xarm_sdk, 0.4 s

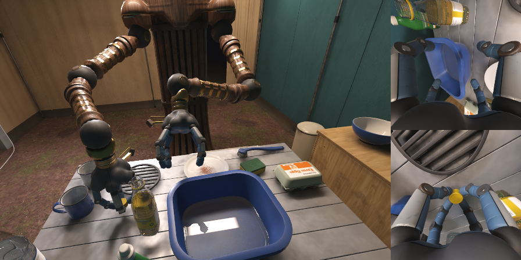R 840 -312 40, 1 0 -100, 96 28 1, 31, tips 0 -25 178, 26 0 179, 0 25 179, -24 0 178. L 822 -81 171, 67 -6 -74, -58 -66 -47, 135, tips 0 77 179, 77 0 179, 0 -77 179, -77 0 179. Camera 1319 -87 583, -86 9 -50, 14 99 -5
right.set_servo_cartesian([839.5, -311.5, 40.4, 179.5, -0.1, 106.1])
right.set_gripper_position(134)
right.move_thumb(0.0, -25.1, 178.2)
right.move_index(25.6, 0.4, 178.5)
right.move_middle(0.0, 25.2, 178.6)
right.move_ring(-24.3, -0.4, 178.4)
left.set_servo_cartesian([822.1, -80.8, 171.4, -147.5, -28.2, -58.4])
left.set_gripper_position(585)
left.move_thumb(0.0, 77.2, 179.2)
left.move_index(77.1, 0.0, 179.0)
left.move_middle(0.0, -77.0, 178.7)
left.move_ring(-77.0, 0.0, 178.7)

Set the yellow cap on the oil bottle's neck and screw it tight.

right.set_servo_cartesian([839.1, -311.8, 89.5, 179.8, 0.3, 118.1])
right.set_gripper_position(70)
right.move_thumb(0.0, -14.5, 172.8)
right.move_index(9.0, 0.1, 169.9)
right.move_middle(0.1, 9.5, 170.5)
right.move_ring(-9.1, -0.1, 170.5)
left.set_servo_cartesian([822.0, -80.8, 171.4, -147.5, -28.2, -58.4])
left.set_gripper_position(587)
left.move_thumb(0.0, 77.4, 179.2)
left.move_index(77.8, 0.0, 179.0)
left.move_middle(0.0, -77.7, 179.0)
left.move_ring(-77.7, 0.0, 179.0)
